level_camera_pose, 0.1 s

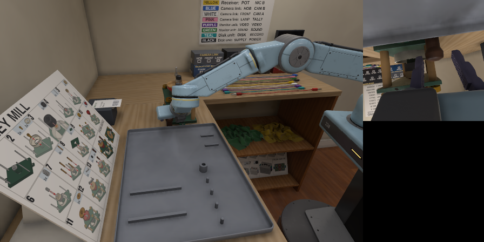R -25 395 710, -20 73 65, -95 0 -30, 45. Camera 451, 0 50 86, 100 0 0
R494599428480573565405500470045

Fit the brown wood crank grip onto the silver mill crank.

R493600429480573565405500470045
